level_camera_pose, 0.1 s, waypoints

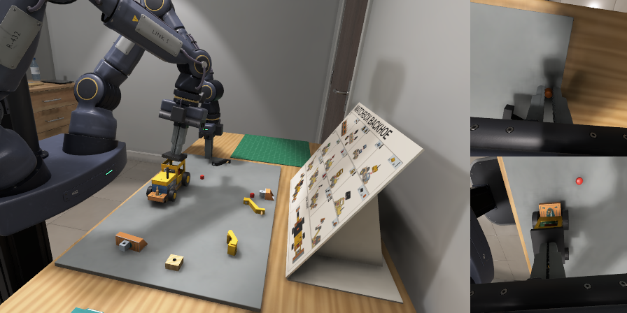R -138 250 700, -17 98 -13, 97 14 -22, 1. L -71 347 941, 0 100 0, 16 0 99, 11. Base. Camera 369, 2 35 94, 100 -7 0
R465562425483598487597514478001 L482587485500600500516500599011 B500500500

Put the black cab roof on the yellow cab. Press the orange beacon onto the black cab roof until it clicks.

R465564425483598487597514478000 L482587485500600500516500599000 B500499500
